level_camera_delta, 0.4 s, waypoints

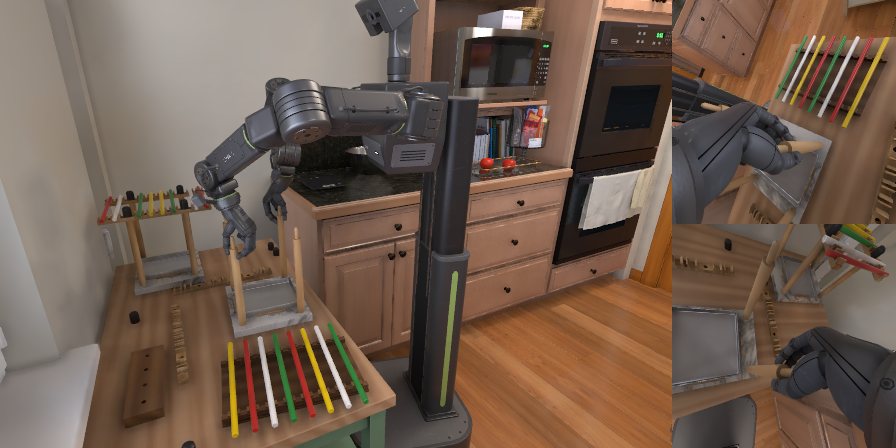R -179 383 1092, 32 94 -14, -86 35 37, 15, tips 10 26 104, 20 53 104, 5 53 104, -8 36 47, -18 35 42. L -256 383 848, -34 94 6, -93 -34 13, 15, tips 18 -25 104, 19 -53 105, 5 -51 104, -9 -36 47, -18 -35 43. Base. Camera 614, -1 35 94, 100 2 0

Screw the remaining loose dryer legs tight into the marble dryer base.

R500500501501549500485t505514496i499495499m500495499r500499501l500500500 L500500500499528501486t491487496i499504499m501504499r500500500l501501501 B500500500
